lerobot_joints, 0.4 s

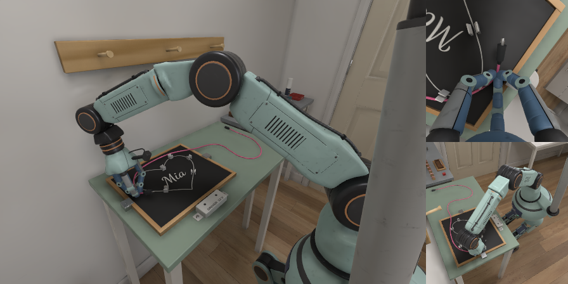R joints -26 41 66 -4 80 -66, 475 243 810, -27 -12 -95, -8 99 -10, 0, tips 0 -10 148, 6 4 148, -3 4 147. Torso joints 129. Base. Camera -10 448 1271, 56 -66 -50, -75 -66 3
{"j1.pos": -26.2, "j2.pos": 40.7, "j3.pos": 66.3, "j4.pos": -4.2, "j5.pos": 79.6, "j6.pos": -65.7, "grip.pos": 0, "thumb_x.pos": 0.0, "thumb_y.pos": -9.9, "thumb_z.pos": 148.2, "index_x.pos": 5.9, "index_y.pos": 4.0, "index_z.pos": 147.7, "middle_x.pos": -3.2, "middle_y.pos": 4.1, "middle_z.pos": 147.4, "t1.pos": 128.6, "forward.pos": 0.0, "left.pos": 0.0, "turn_left.pos": 0.0}

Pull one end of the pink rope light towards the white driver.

{"j1.pos": -27.5, "j2.pos": 29.9, "j3.pos": 87.3, "j4.pos": -9.7, "j5.pos": 69.0, "j6.pos": -79.5, "grip.pos": 28, "thumb_x.pos": 0.0, "thumb_y.pos": 20.5, "thumb_z.pos": 127.9, "index_x.pos": -26.8, "index_y.pos": -15.2, "index_z.pos": 117.4, "middle_x.pos": 27.7, "middle_y.pos": -16.1, "middle_z.pos": 117.4, "t1.pos": 128.6, "forward.pos": -0.1, "left.pos": -0.1, "turn_left.pos": 0.0}
